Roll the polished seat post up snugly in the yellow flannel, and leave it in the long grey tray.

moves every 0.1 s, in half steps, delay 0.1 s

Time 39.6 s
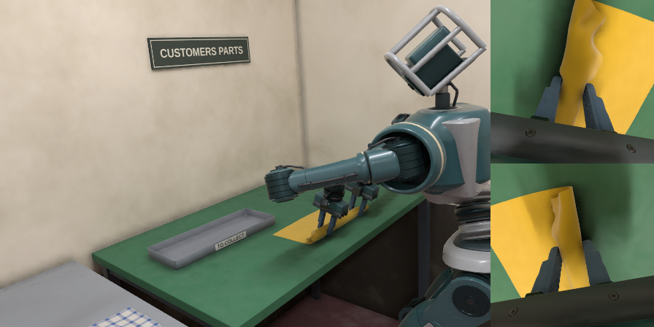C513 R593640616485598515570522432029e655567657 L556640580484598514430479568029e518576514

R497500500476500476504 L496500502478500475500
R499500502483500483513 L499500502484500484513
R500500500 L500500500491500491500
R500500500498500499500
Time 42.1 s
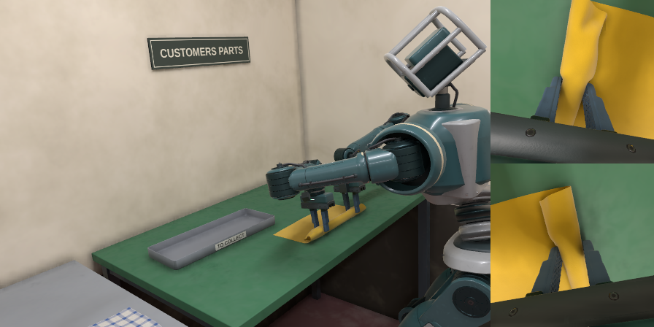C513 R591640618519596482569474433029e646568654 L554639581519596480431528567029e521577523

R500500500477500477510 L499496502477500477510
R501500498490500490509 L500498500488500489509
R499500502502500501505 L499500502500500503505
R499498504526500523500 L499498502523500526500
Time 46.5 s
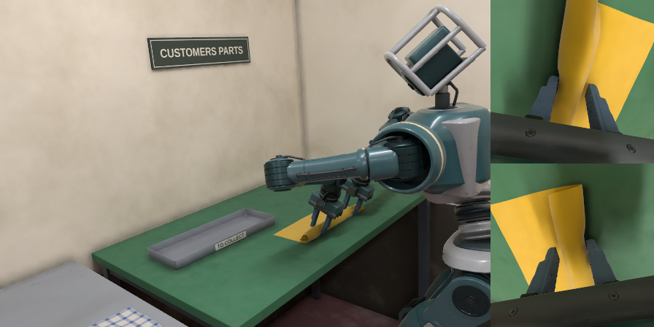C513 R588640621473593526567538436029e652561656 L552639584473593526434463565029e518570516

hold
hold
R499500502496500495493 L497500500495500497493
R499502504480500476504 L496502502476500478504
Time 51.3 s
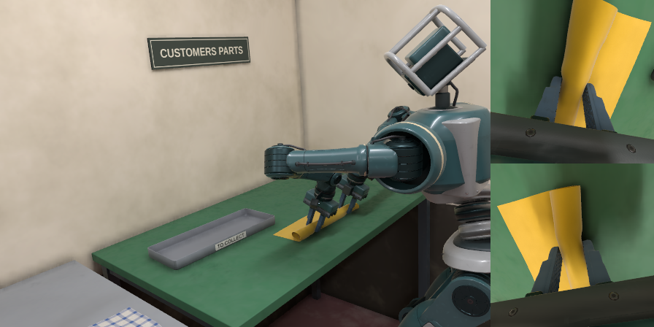C513 R584640624478595522568531434029e651559656 L548639588477595521432469566029e519561519

R495504507452500447500e476514493 L493504503448498449500e502498514
R497502508445500442500e459538488 L493502503443498443500
R499500504448500449500 L497500505449498447500
R499500502460500460500 L499498502461500458500
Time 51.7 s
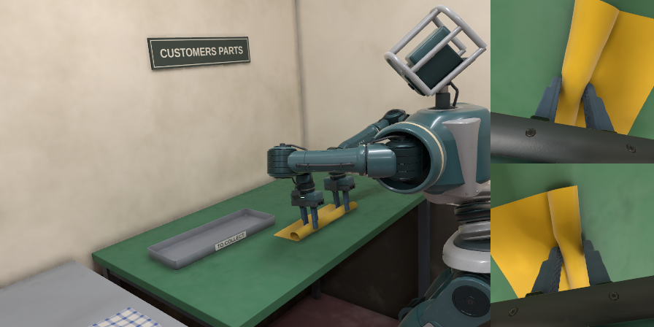C513 R583640626513598488571482431029e645562654 L546639589512598487429518568029e521563525

R498500499474498474500 L500500500475500473500
R501500498488498489500
R501500498
hold
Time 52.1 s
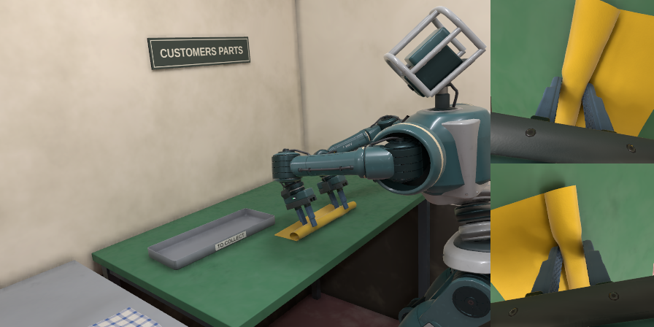C513 R583640626528592473566461436029e638567651 L546639589528592472434539564029e524569532

hold
hold
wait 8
R500500500500500500514 L502500501500500500514
hold
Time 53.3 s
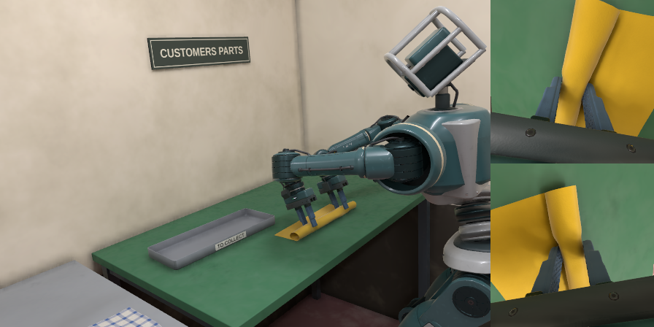C513 R583640626528592473566461436030e638567651 L546639589528592472434539564029e524569532

hold
hold
R500500500505500506504 L498500499505498506505
R500496503526500526500 L497498500525500527500e483468466
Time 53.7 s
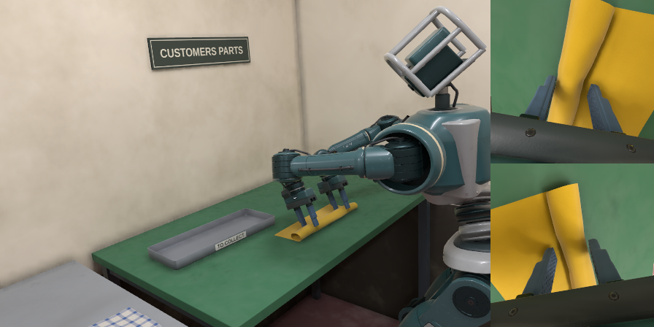C513 R583640626527593475567463435047e639567651 L546639589526593474433537564048e524568532

R500494503544500545510 L497494500544500545509
R500496500552500554500 L500496500552500554500
R500504500554500555495 L500504500553502557495e489458468
R497502500544498548500e519486504 L500502503545502547500
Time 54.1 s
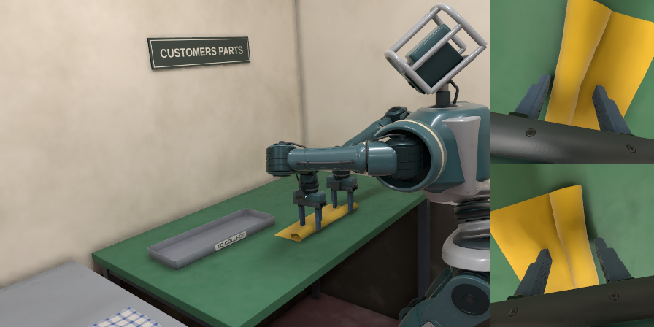C513 R583640626489599512571516432056e649559655 L546639589487599510429484569051e519558522

R497502500529500532469 L499502504533502530473
R494502501516500519500 L497504505518500515500
L497504500505500506500
hold
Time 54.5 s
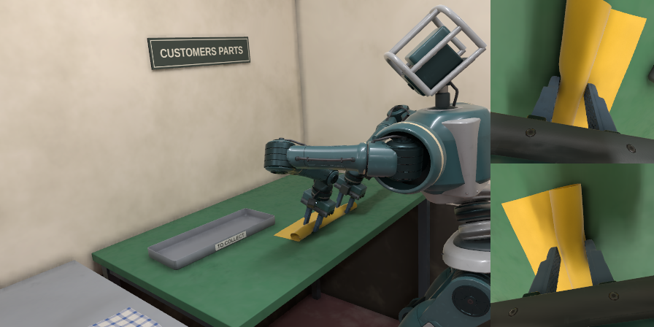C513 R582640626473593526567538436030e650559656 L546639590473593525433463565030e519558521

hold
R499504504487500484500 L497502500485500487500
R500504507468500463494 L494502501464498465494
R497504508451500448500 L492502504450498450500
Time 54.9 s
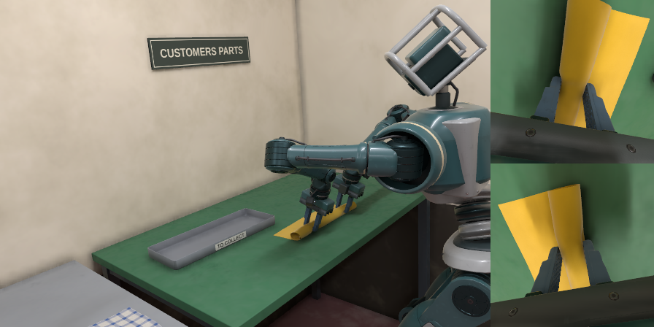C513 R582640626481596519570527433029e650558655 L546639590480596518431474568030e519558521

R497502508445500442500 L492500504444498444500
R498500503448500446500 L496498502449498447500
R499500502458500458500 L499498502459498457500
R500500500472500473513 L502498501474500472513
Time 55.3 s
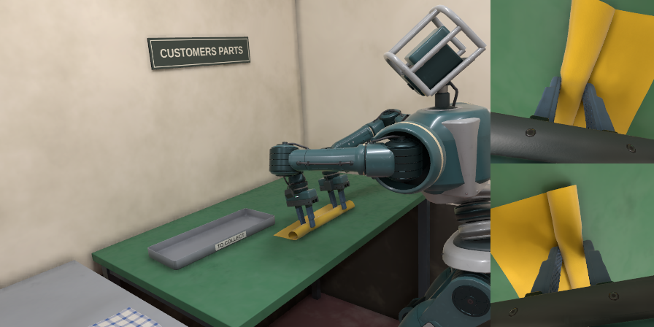C513 R581640628523595478568468434030e638563651 L544639591523594477432533565030e524565532

R501500498488500486500 L502500501489500488500
L500500500
hold
R499498502512500511505 L499500502509500511505
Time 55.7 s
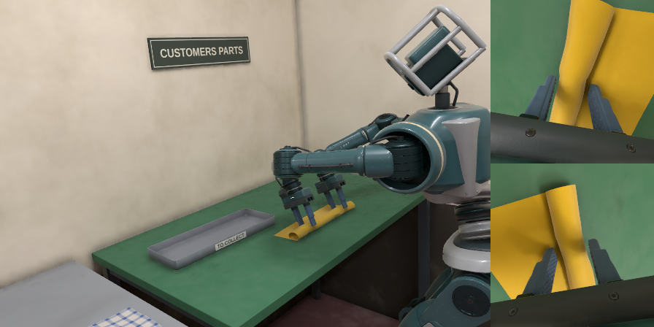C513 R581640627529592473566460436043e636565650 L544639591528592472434540564043e525567534

R499496502531500532500 L497496500530500533500e477458459
R500494503547500548509 L498494499546500549509
R500496500552498554500 L500498500552502554500e482446453
R498502499551498553495e533466509 L499504502552502554494e492452470
